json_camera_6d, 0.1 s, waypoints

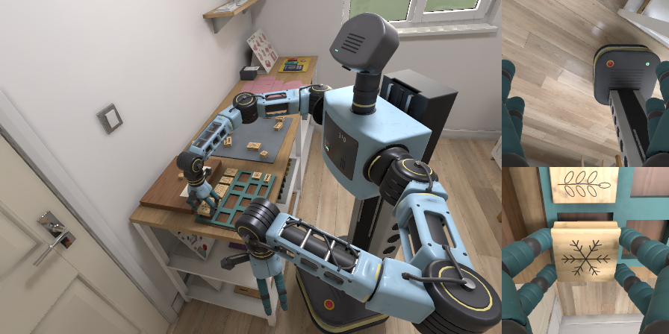R -173 153 982, 12 76 64, 93 13 -33, 49, tips 18 -32 131, 19 33 131, -19 33 131, -19 -32 131. L 41 268 609, 12 76 64, -22 -61 76, 112, tips 19 66 131, 19 -66 131, -19 -66 131, -19 66 131. Base. Camera 777, -12 -76 -64
{"right": {"position": [-0.173, 0.153, 0.982], "rotation": [0.335, -0.637, 0.694, 0.934, 0.130, -0.332], "gripper": 0.049, "thumb": [0.018, -0.032, 0.131], "index": [0.019, 0.033, 0.131], "middle": [-0.019, 0.033, 0.131], "ring": [-0.019, -0.032, 0.131]}, "left": {"position": [0.041, 0.268, 0.609], "rotation": [-0.968, 0.235, -0.090, -0.219, -0.607, 0.764], "gripper": 0.112, "thumb": [0.019, 0.066, 0.131], "index": [0.019, -0.066, 0.131], "middle": [-0.019, -0.066, 0.131], "ring": [-0.019, 0.066, 0.131]}, "base": [0.000, 0.000, 0.000]}

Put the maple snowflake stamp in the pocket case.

{"right": {"position": [-0.172, 0.163, 0.990], "rotation": [0.335, -0.638, 0.694, 0.934, 0.130, -0.332], "gripper": 0.035, "thumb": [0.018, -0.023, 0.129], "index": [0.019, 0.017, 0.128], "middle": [-0.019, 0.017, 0.128], "ring": [-0.019, -0.017, 0.128]}, "left": {"position": [0.041, 0.268, 0.609], "rotation": [-0.968, 0.234, -0.091, -0.219, -0.606, 0.765], "gripper": 0.112, "thumb": [0.019, 0.066, 0.131], "index": [0.019, -0.066, 0.131], "middle": [-0.019, -0.066, 0.131], "ring": [-0.019, 0.066, 0.131]}, "base": [0.000, 0.000, 0.000]}
